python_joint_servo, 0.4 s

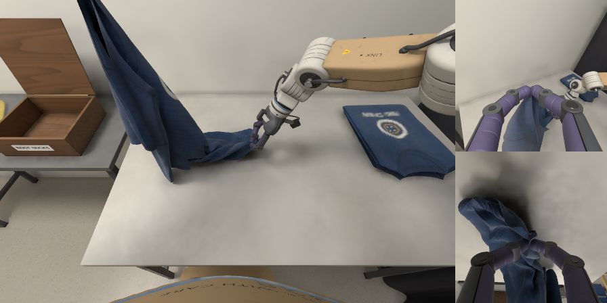R joints 101 8 -124 65 -42 31 -21, 497 -79 99, 1 37 -93, -100 0 -1, 0, tips 0 -10 143, 0 5 142. L joints 153 70 -111 126 -40 5 -130, 444 224 510, 75 -59 -30, -55 -80 22, 0, tips 0 8 148, 0 -7 148. Torso joints 504. Base. Head 0 52. Camera 97 2 567, 62 0 -79, 0 -100 0
right.servo_j([1.759, 0.146, -2.159, 1.140, -0.729, 0.533, -0.365])
right.gripper.move(0.000)
right.move_thumb(0.000, -0.010, 0.143)
right.move_index(0.000, 0.005, 0.142)
left.servo_j([2.664, 1.224, -1.940, 2.203, -0.698, 0.093, -2.269])
left.gripper.move(0.000)
left.move_thumb(0.000, 0.008, 0.148)
left.move_index(0.000, -0.007, 0.148)
torso.move(0.504)
base.move(0.000, 0.000, 0.000)
head.move(0.000, 0.902)

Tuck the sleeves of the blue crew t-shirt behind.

right.servo_j([1.888, 0.263, -2.126, 1.290, -0.801, 0.566, -0.363])
right.move_thumb(0.000, 0.013, 0.130)
right.move_index(0.000, -0.026, 0.120)
left.servo_j([2.664, 1.224, -1.940, 2.203, -0.699, 0.094, -2.269])
left.move_thumb(0.000, -0.027, 0.125)
left.move_index(0.000, 0.039, 0.111)
